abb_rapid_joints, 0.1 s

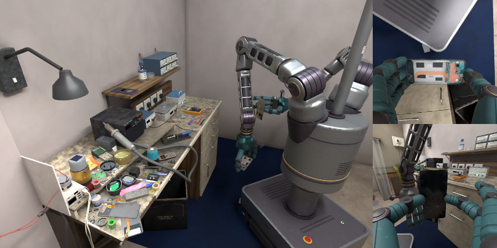R joints 48 70 22 109 42 57 -72, 500 6 811, 0 100 1, 100 0 0, 52, tips 0 -41 214, 37 125 232, 0 39 219, -37 124 232. L joints -6 74 -32 136 150 32 143, 328 244 519, 1 -8 -100, -51 86 -7, 160, tips 0 97 232, 37 -90 235, 0 -91 234, -37 -88 234. Torso joints 21. Camera -701 1115 1503, 81 -34 -47, -39 -92 -1
T_ROB_R: MoveAbsJ [47.8,70.0,21.8,108.8,41.7,57.4,-72.2], vmax, fine, tool0;
T_ROB_R: g_MoveTo 52.2;
T_ROB_R: Set_thumb [0.0,-41.4,214.3];
T_ROB_R: Set_index [36.8,125.3,232.1];
T_ROB_R: Set_middle [0.0,39.1,219.5];
T_ROB_R: Set_ring [-36.8,124.5,232.3];
T_ROB_L: MoveAbsJ [-5.9,73.6,-32.2,135.8,150.3,32.0,142.6], vmax, fine, tool0;
T_ROB_L: g_MoveTo 159.7;
T_ROB_L: Set_thumb [0.0,96.9,231.9];
T_ROB_L: Set_index [36.8,-89.9,234.6];
T_ROB_L: Set_middle [0.0,-91.0,234.3];
T_ROB_L: Set_ring [-36.8,-87.9,234.3];
Set_torso [20.5];

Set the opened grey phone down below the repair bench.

T_ROB_R: MoveAbsJ [47.8,70.1,21.8,108.6,41.6,57.6,-72.2], vmax, fine, tool0;
T_ROB_R: g_MoveTo 37.1;
T_ROB_R: Set_thumb [0.0,-37.3,212.6];
T_ROB_R: Set_index [36.9,124.9,232.2];
T_ROB_R: Set_middle [0.0,33.3,217.1];
T_ROB_R: Set_ring [-36.9,124.2,232.4];
T_ROB_L: MoveAbsJ [-3.1,78.3,-29.2,133.0,155.8,32.2,147.6], vmax, fine, tool0;
T_ROB_L: g_MoveTo 144.7;
T_ROB_L: Set_thumb [0.0,66.0,233.9];
T_ROB_L: Set_index [36.9,-75.0,235.9];
T_ROB_L: Set_middle [0.0,-74.0,236.3];
T_ROB_L: Set_ring [-36.9,-76.9,234.8];
